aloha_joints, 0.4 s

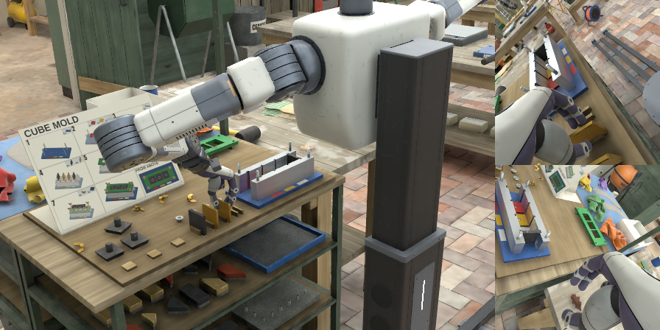R joints 6 104 -36 120 114 -23 -37, 396 -378 202, 0 0 -100, 74 67 0, 36, tips 15 21 124, 24 72 125, 6 73 125, -10 40 66, -21 39 60. L joints 55 59 -93 114 84 -37 -43, 369 151 63, 0 0 -100, -3 100 0, 24, tips 15 -27 125, 24 -66 125, 7 -67 125, -9 -40 66, -21 -39 59. Torso joints 817. Base. Camera -837 1092 861, 69 -59 -41, -67 -75 -4
[0.954, 1.030, -1.621, 1.991, 1.474, -0.651, -0.753, 0.25, 0.015, -0.027, 0.125, 0.024, -0.066, 0.125, 0.007, -0.067, 0.125, -0.009, -0.040, 0.066, -0.021, -0.039, 0.059, 0.099, 1.821, -0.628, 2.099, 1.984, -0.407, -0.648, 0.38, 0.015, 0.021, 0.124, 0.024, 0.072, 0.125, 0.006, 0.073, 0.125, -0.010, 0.040, 0.066, -0.021, 0.039, 0.060, 0.817, 0.000, 0.000, 0.000]

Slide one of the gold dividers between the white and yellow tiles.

[0.973, 1.026, -1.655, 1.982, 1.478, -0.629, -0.758, 0.18, 0.015, -0.033, 0.125, 0.024, -0.061, 0.125, 0.007, -0.062, 0.125, -0.009, -0.040, 0.065, -0.021, -0.039, 0.059, 0.098, 1.820, -0.628, 2.098, 1.984, -0.406, -0.648, 0.37, 0.015, 0.022, 0.124, 0.024, 0.072, 0.125, 0.006, 0.073, 0.125, -0.010, 0.040, 0.066, -0.021, 0.039, 0.060, 0.817, 0.000, 0.000, 0.000]
